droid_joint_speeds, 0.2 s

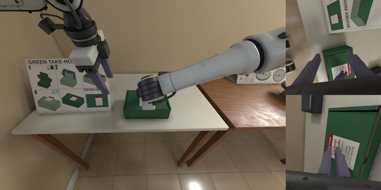R joints 117 10 -117 108 -121 68 17, 548 4 113, 73 4 -68, -68 -4 -73, 10. L joints 133 38 -107 105 -71 85 -24, 470 162 234, 29 1 -96, 95 6 29, 75. Torso joints 304. Base. Head 3 40. Camera 155 4 442, 76 4 -64, 5 -100 0

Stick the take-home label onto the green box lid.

[-0.08, -0.06, -0.13, -0.13, -0.10, -0.12, 0.03, 0.92, -0.01, 0.01, -0.01, 0.02, -0.01, -0.02, 0.01, 0.41, 0.008, 0.000, 0.000, 0.00, 0.00, 0.00]
